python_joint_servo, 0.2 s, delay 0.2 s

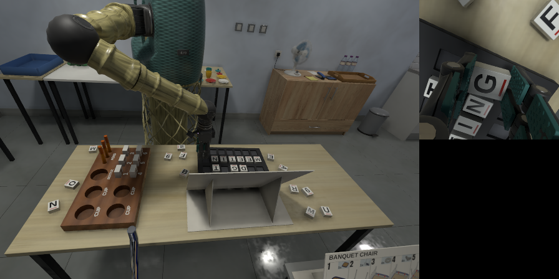R joints 93 24 53 118 -106 -57 19, 542 -11 83, 0 0 -100, -98 20 0, 41. Torso joints 832. Base. Camera 1206 -333 705, -71 38 -59, 41 91 9
arm.servo_j([1.622, 0.427, 0.922, 2.053, -1.847, -1.000, 0.328])
arm.gripper.move(0.041)
torso.move(0.832)
base.move(0.000, 0.000, 0.000)

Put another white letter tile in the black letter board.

arm.servo_j([1.569, 0.382, 0.935, 2.014, -1.881, -1.005, 0.513])
arm.gripper.move(0.031)
torso.move(0.830)
base.move(0.000, 0.000, 0.001)
